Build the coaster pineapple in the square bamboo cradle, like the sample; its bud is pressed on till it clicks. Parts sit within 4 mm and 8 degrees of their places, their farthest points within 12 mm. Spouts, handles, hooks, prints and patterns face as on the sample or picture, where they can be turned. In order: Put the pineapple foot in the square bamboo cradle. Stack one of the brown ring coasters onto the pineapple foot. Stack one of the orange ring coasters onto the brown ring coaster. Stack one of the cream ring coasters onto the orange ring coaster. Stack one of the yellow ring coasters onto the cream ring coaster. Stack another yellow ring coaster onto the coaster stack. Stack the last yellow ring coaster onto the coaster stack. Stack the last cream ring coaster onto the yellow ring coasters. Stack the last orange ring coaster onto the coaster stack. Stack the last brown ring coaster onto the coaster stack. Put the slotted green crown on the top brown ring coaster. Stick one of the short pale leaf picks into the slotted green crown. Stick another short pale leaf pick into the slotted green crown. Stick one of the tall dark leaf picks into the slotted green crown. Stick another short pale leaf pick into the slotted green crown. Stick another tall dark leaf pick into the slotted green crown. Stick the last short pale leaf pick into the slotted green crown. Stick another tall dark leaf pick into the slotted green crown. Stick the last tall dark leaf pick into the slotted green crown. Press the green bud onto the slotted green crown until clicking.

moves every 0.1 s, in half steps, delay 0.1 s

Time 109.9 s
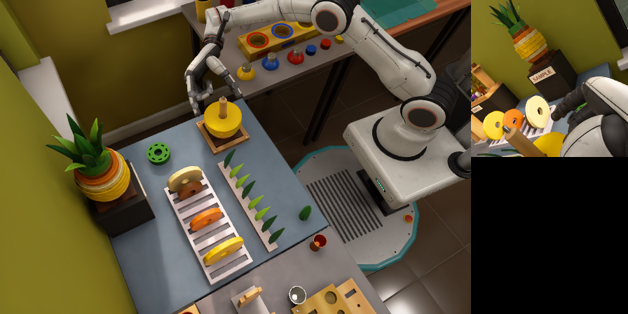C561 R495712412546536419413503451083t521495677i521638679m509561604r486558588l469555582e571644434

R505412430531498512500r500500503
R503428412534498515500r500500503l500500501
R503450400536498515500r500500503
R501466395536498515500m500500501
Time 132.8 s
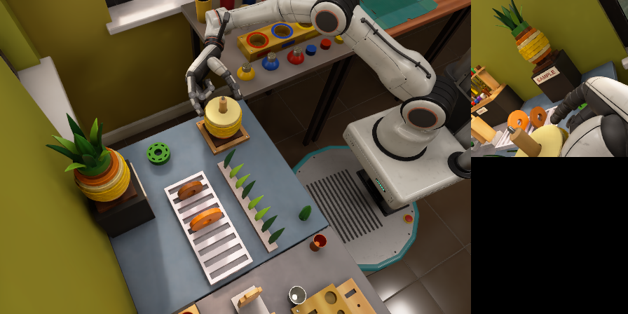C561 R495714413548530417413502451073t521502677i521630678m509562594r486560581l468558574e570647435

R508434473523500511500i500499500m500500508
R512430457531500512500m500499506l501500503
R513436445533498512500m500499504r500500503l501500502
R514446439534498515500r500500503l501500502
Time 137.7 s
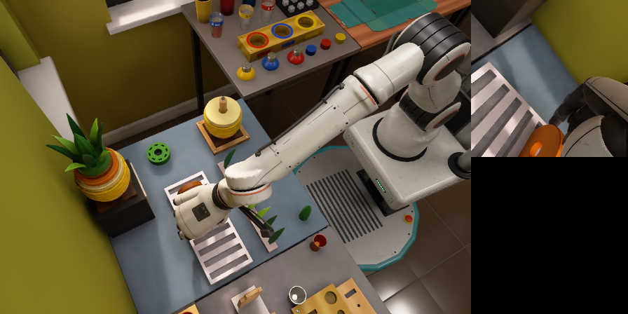C561 R488729325501593537414520452059t521511677i521621678m509561605r486557594l469555584e593614367

Rt502537495i503464495r500500496
Ri503466495m500500495r500500496l501501496
Rt502536495i503465495m500500496r500500496l501501497
R502500502t503533496i503468496m500500496r500501496l500501497
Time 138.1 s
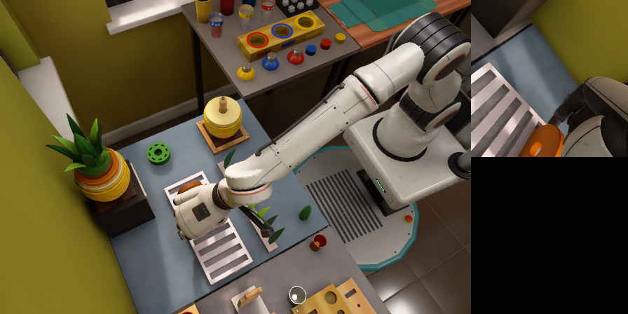C561 R488729325501593537414520452055t521514677i521619678m509561599r486557589l470557580e593614367

Rt503530496i503471496m500500496r499501496l500501497
R502498502t502527497i502474497m500500496r499501496l500501497
R502488502t502526497i502475497m500500496r500501496l500501497
R502474502t502524498i502476498m500501497r500501497l500501497
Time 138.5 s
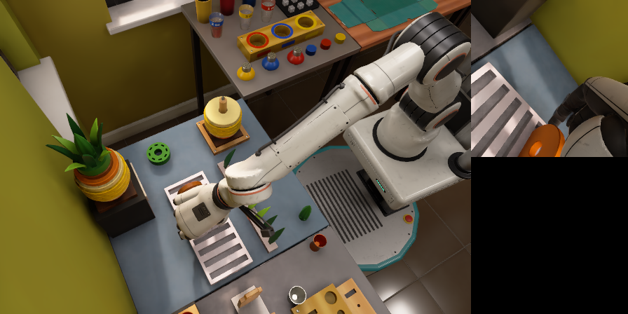C561 R488729326501593537414520452055t521514677i522619678m509562594r486558583l470558576e593613367

R500452502496500498500t502523498i502477498m500501497r500502498
R499434504490502497500i501478498m500502498r499502498
R499418510481504493500
R498412516473506489500
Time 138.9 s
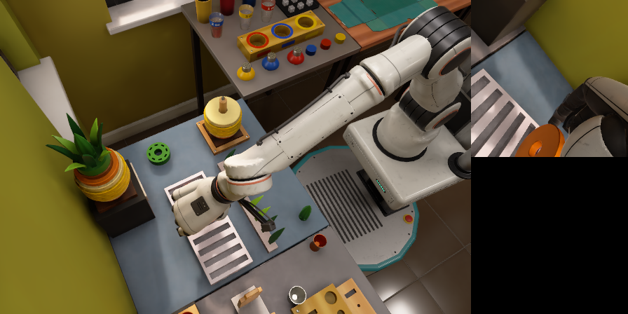C561 R488720326502594534414519452056t522514677i522619678m509563590r486560580l469559573e596611370

R497412526468506486500
R498420532466506484500
R499426542464506483500t501522498r500501499
R500436550464506485500
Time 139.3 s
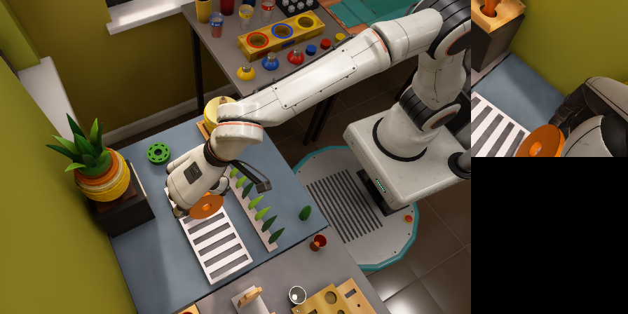C561 R488701330514599509414516452057t522514677i521619678m509564589r486560580l469559573e600606380

R500448561466506486500i502479498
R499456570466506486500
R500468579466506484500t500522498
R501476587464504483500
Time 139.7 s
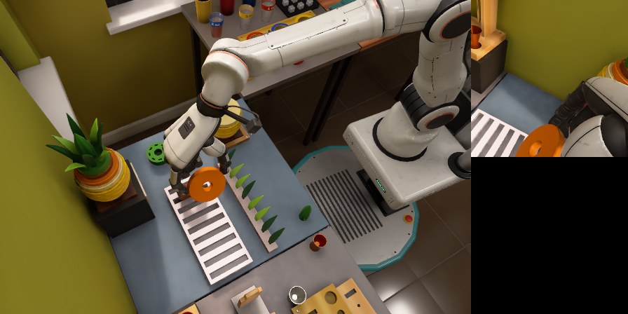C561 R489691340522597487413513452057t522514677i521619678m509564589r486561579l469559572e601605386

R502488597464504485500
R501496603466504485500
R504504611466504484500
R503508615466502484500t502521499i502479499
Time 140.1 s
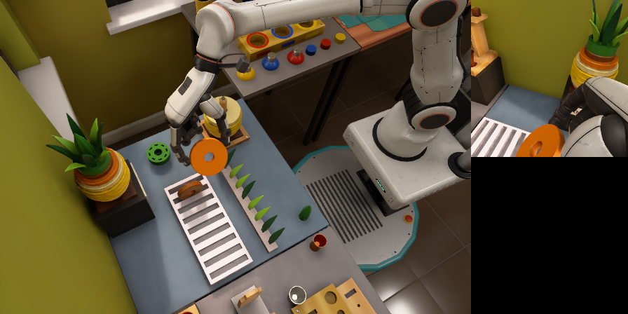C561 R489687358531587462413509451057t521514677i521620678m509564589r486561579l469559572e597607396

R505512616466502484500
R506514614464502483500
R506514612464502483500t501523498i501476498
R508514608466502484500t501526497i501474497
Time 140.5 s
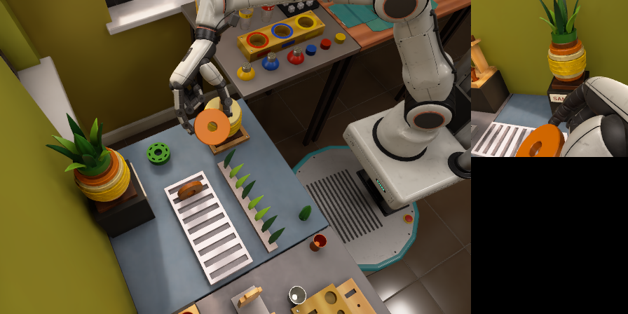C561 R490688381538570440413506451057t521514677i522620678m509564589r486561579l469559572e587614409

R511514600466500484500t501527497i502473497
R514514593466500484500t502526497
R516514577470500486500t502525497i503475498
R520510561472498486500
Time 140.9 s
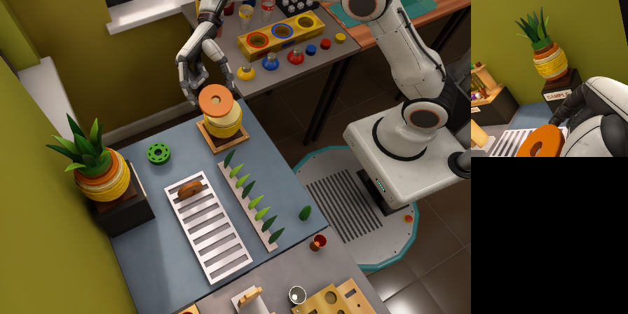C561 R493690404544546422412502452056t521514677i521619678m509564589r486561579l469559572e577630427

R519508537479498489500t501523498i502476498
R516506518487498492500
R510500503493498495500i501477498
hold
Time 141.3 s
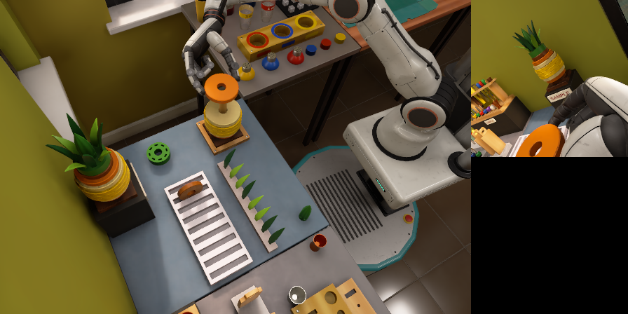C561 R496691411546532417412501452057t521514677i521620678m509564589r486561579l469559572e576635431

Rt502522498i502478498
hold
R504500499
Rt501521498
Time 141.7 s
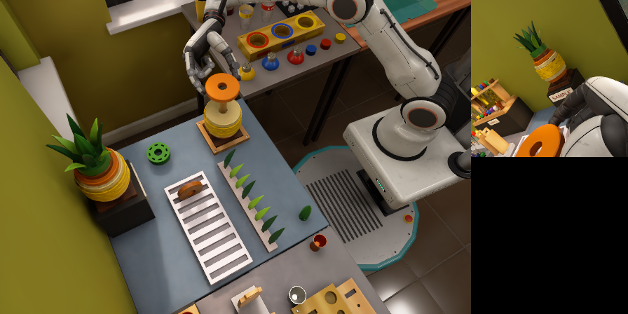C561 R496691411547531417413501451057t521514677i521620678m509564589r486561579l469559572e575635432

hold
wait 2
Ri501480499
R503498494
hold
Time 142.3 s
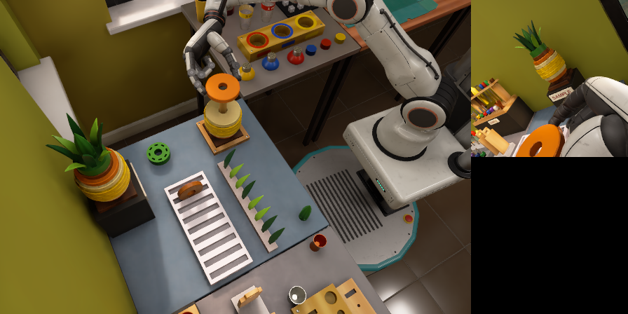C561 R496691411547531417413501451057t521514677i521620678m509564589r486561579l469559572e575635432

R505496495t501522498i502478498
R504496499
hold
hold
R502506498
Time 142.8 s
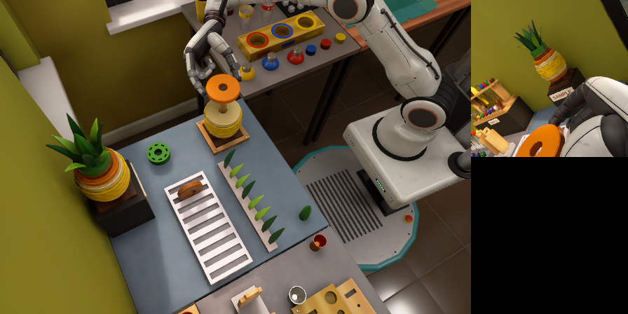C561 R496691411547531417413501451057t521514677i521620678m509564589r486561579l469559572e575635431

R502518498
R502530498498500500500
R504536499
R504536501
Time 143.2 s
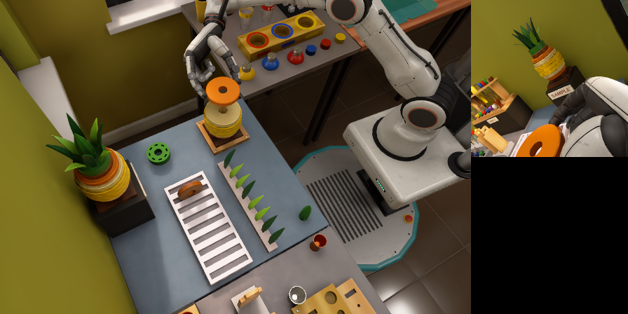C561 R496695411547530417413501451057t521514677i521620678m509564589r486561579l469559572e574637432

R502530500
R502532498
R502534498
R502538498
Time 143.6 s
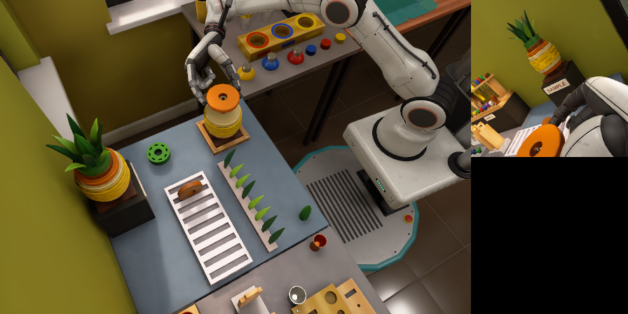C561 R497704411547530417413501451057t521514677i521620678m509564589r486561579l469559572e572641434

R502540498
R504536499t501521499i502479499
R504528499
R502514500
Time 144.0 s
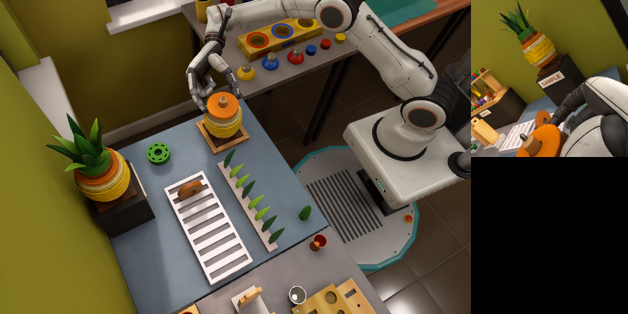C561 R497711411547530417413501451057t521514677i521620678m509564589r486561579l469559572e570645434

R502504500t501524498i502477498
Rt501526497i502474497
hold
R502500498500500500500t500524498i501477498
Rt500511500i501490500
Rt500499500i500501500
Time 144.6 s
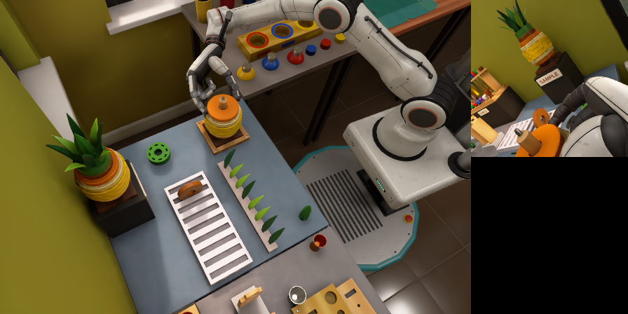C561 R497713411547530417413501451057t522513677i521619678m509564589r486561579l469559572e570646435

Rt500499500i500501500
R502500498t500499500i500502500
Rt500499500i500502500
Rt499497500i499504500
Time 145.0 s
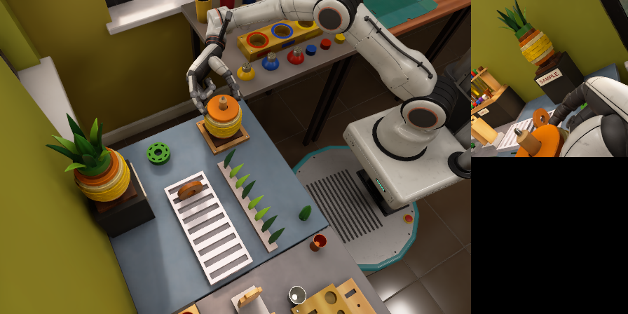C561 R497714411547530417413501451061t523511677i522622678m509564589r486561579l469559572e570646435

R502492502t498492500i499508500m500498507r500498506l501497504
R499482506t498498500i499501500m499498516r500496513l501496510
R498470504506500503500t500514500i501485500m500499512r500497511l501498509
R500462498513500506500t501530498i502471498m500501502r500500502l501500502
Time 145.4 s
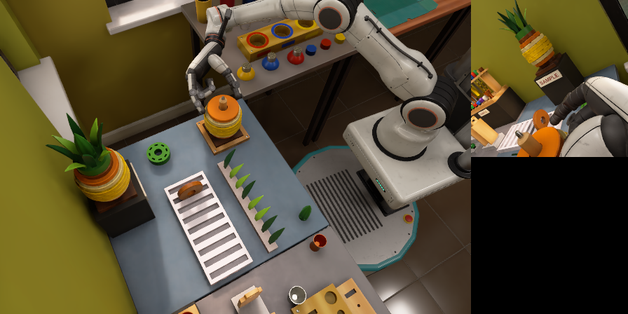C561 R496712412547530417413501451065t521507677i521625678m509561601r486557589l470555580e570646435

R506458487521500509500t500498500i500502500m500500503r500500503l500500503
R509456475529500512500t499498500i499504500
R510454467533498512500t500489500i499511500
R511452465534498515500t500496500i500504500l501500501
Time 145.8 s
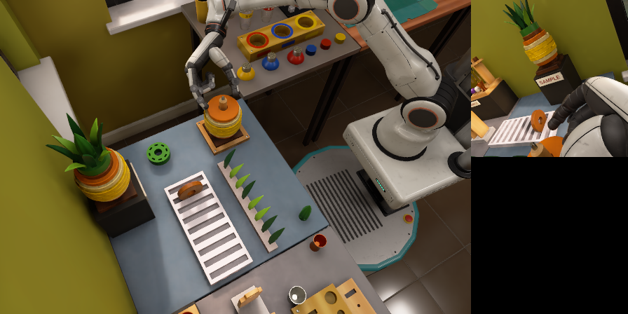C561 R497704409544547424413503451050t521517677i521616678m509561605r486557593l469555584e575634430

R509458465534498515500t500495500
R507460459534498515500
R504468454534498514500
R500472450534496514500
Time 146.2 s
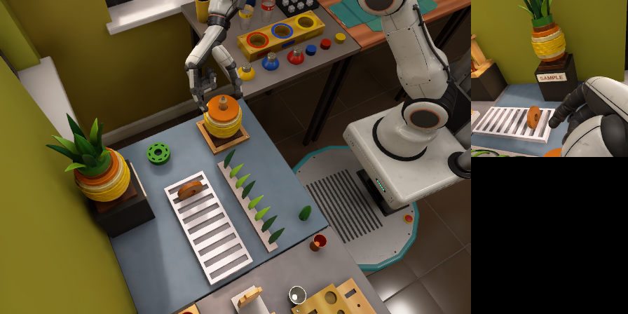C561 R498697401539569439413507451057t521512677i521620678m509561606r486557594l470555584e585619419

R495478443534496514500
R492486438534496515500
R485496429534496514500
R478508421534496514500
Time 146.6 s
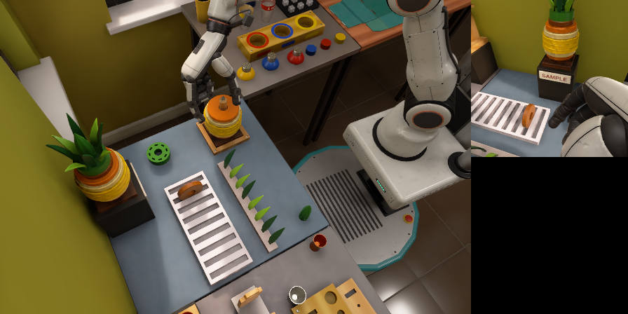C561 R496695390533586461414511451057t521512677i521620678m509561606r486557594l470555584e594609408

R471520412534496514500
R468528405534496514500
R466532407534496516500
R467532411532496516500
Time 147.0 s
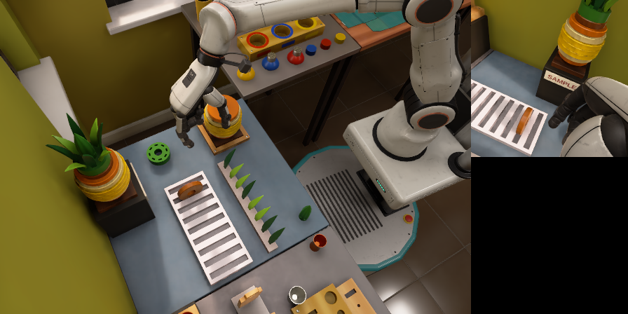C561 R488700373526596486414516451057t521512677i521620678m509561606r486557594l470555584e597607397

R470530416532494516500
R470530418534494516500
R473526426530494514500
R476524436527494513500
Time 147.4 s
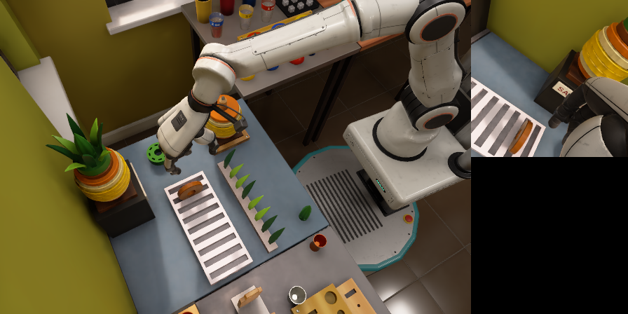C561 R480707356516598511414519452057t521512677i521620678m509561606r486557594l470555584e594608387

R484516456521496511500
R490510470515498508500
R496506487507498505500
hold
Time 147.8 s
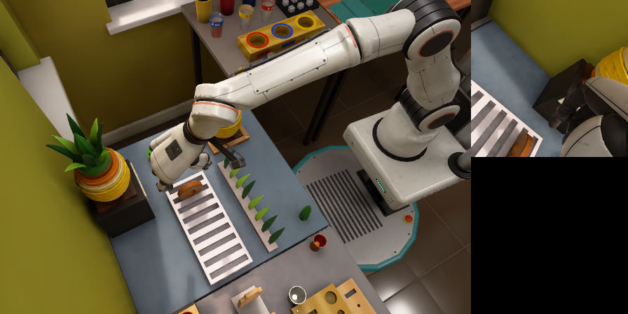C561 R476710348509596526414520452057t521512677i521620678m509561606r486557594l470555584e591611380

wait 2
R502498500
hold
R502498502
R499498504
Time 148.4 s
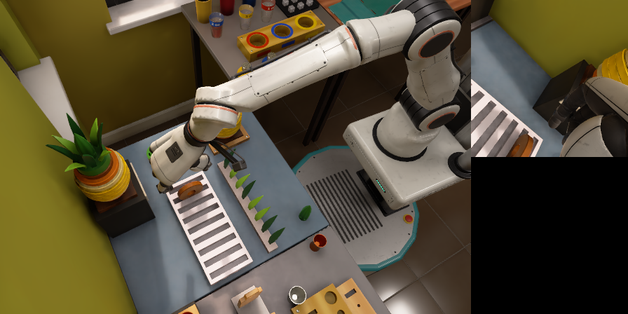C561 R476710347508596526415520452057t521512677i521620678m509561606r486557594l470555584e591611379

hold
R502500502
hold
hold
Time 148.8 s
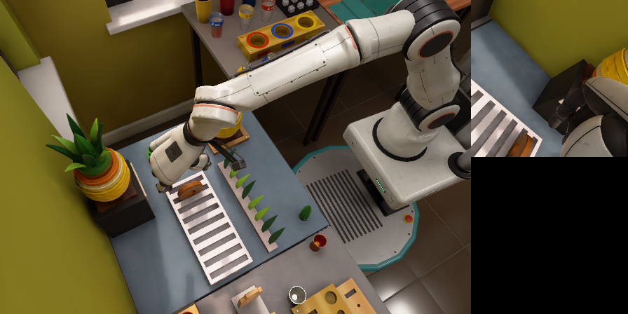C561 R476710348508596526415520452057t521512677i521620678m509561606r486557594l470555584e591611379

R502506500502500502500
R502520500506500503500
R504542499511498505500
R504564499515496510500
